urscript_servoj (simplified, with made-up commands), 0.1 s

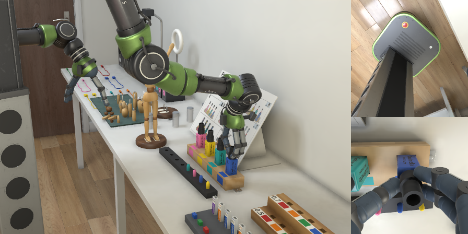R joints 13 14 63 36 -81 81, 531 -272 115, -2 -8 -100, -19 -98 8, 15, tips 0 -17 144, 12 13 146, -12 16 146. L joints -2 -43 132 34 -67 119, 236 160 243, 0 0 -100, 57 -82 0, 126, tips 0 75 145, 12 -74 147, -12 -74 147. Torso joints 828. Base. Camera -415 -1144 697, 59 73 -34, 78 -63 1
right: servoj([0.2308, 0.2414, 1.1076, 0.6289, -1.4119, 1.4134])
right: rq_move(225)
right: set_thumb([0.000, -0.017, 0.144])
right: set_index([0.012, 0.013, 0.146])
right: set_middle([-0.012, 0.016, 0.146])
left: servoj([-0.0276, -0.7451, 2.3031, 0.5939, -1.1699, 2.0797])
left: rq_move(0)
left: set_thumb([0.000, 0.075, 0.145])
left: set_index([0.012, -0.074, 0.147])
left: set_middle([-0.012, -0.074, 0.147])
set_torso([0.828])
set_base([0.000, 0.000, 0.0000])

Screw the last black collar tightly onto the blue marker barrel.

right: servoj([0.2181, 0.1521, 1.2262, 0.6059, -1.1145, 1.8894])
right: rq_move(255)
right: set_thumb([0.000, 0.001, 0.136])
right: set_index([0.012, -0.001, 0.140])
right: set_middle([-0.012, 0.000, 0.139])
left: servoj([-0.0284, -0.7456, 2.3033, 0.5935, -1.1691, 2.0800])
set_base([0.000, 0.000, -0.0003])
